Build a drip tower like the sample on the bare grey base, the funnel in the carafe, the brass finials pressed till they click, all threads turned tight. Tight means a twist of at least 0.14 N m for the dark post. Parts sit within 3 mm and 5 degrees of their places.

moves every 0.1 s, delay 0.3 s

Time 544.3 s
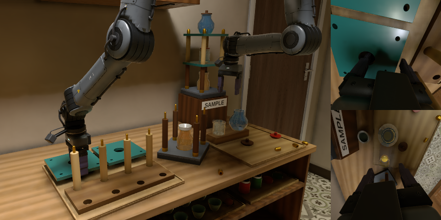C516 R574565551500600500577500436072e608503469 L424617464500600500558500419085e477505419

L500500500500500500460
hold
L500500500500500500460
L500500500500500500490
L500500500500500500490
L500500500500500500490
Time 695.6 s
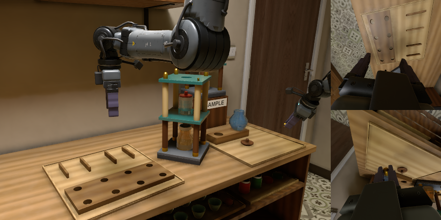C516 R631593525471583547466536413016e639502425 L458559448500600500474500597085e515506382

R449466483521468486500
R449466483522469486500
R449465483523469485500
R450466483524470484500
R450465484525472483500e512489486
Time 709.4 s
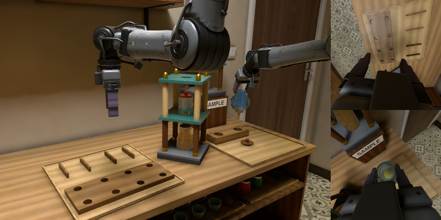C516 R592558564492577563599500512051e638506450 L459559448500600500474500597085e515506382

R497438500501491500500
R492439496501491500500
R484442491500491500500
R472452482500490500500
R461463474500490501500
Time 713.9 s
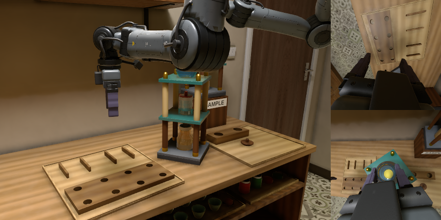C516 R520518515455576547572500569051e633496488 L458559448500600500474500597085e515506382

hold
hold
hold
hold
R500489500500500500464
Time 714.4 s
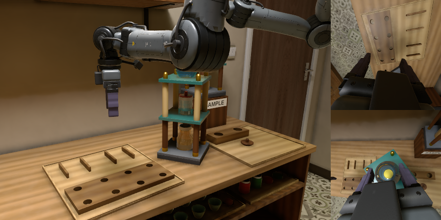C516 R520519515455576546572500569072e633496488 L458559448500600500474500597085e515506382

R503479501
R520480506499503499500
R540487513499506499500
R553493517499508499500
R558496519499509499500
R559498519499509499500
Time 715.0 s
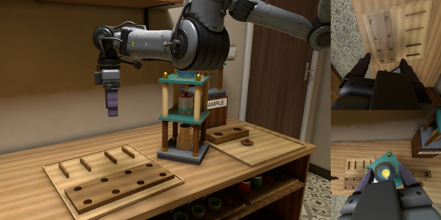C516 R529511517458577547575500566062e637499482 L458559448500600500474500597085e515506382

R559499519499510499500
R559498519499511499500e522502458
R558498519499511499500
R558503519498511498500
R557509519498512499500
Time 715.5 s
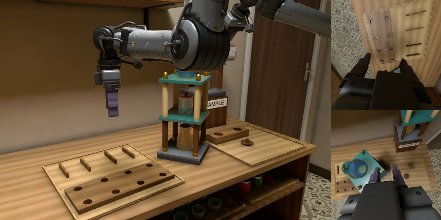C516 R562509527468579552586501552036e654501461 L459559448500600500474500597085e515506382

R551523516499512499500
R542538513499512499500
R528550510498512499500
R514557505498512499500
R507560502498512499500
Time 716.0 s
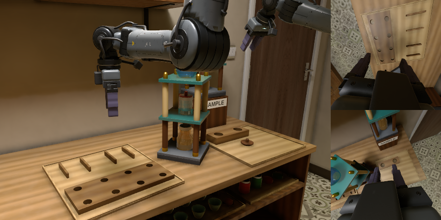C516 R592522536482582555595501530036e652502436 L459559448500600500474500597085e515506382

R504561500498512499500
R500561499498511500500
R501560500498510500500
R501561499498510500500
R501560499498510500500
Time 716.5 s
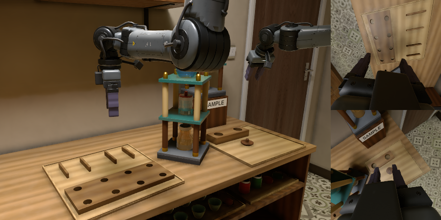C516 R595552537494584554599500510036e666497450 L458559448500600500474500597085e515506382

R501560498498510500500
R501559498498509500500
R500557499498508500500
R501554499499507500500
R501541499499505500500
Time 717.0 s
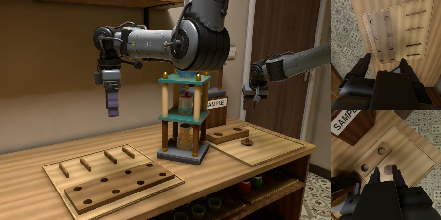C516 R596589537505586551599500490036e650503450 L458559448500600500474500597085e515506382

R501527499499503500500
R500513500
R500504499
hold
hold
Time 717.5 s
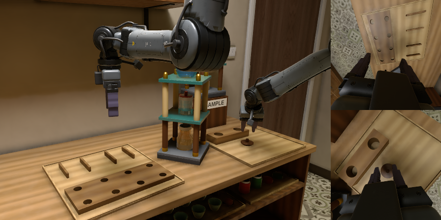C516 R596606537509586549598500483036e637506454 L458559448500600500474500597085e515506382

R501506500
R501514500
R500518500
R500519500
R501516500
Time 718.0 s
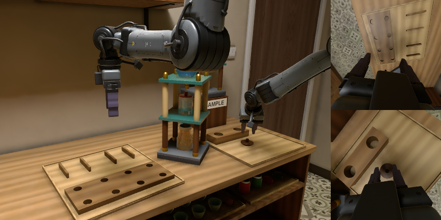C516 R596609536509587549599500483036e635506455 L459559448500600500474500597085e515506382

R500511500
R500505500
R500501500
hold
R501500500500500500464
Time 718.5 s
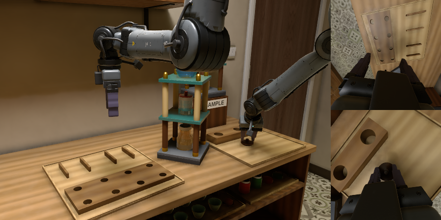C516 R596616536509587549599500483036e630506459 L458559448500600500474500597085e515506382

hold
R500500500
hold
hold
hold
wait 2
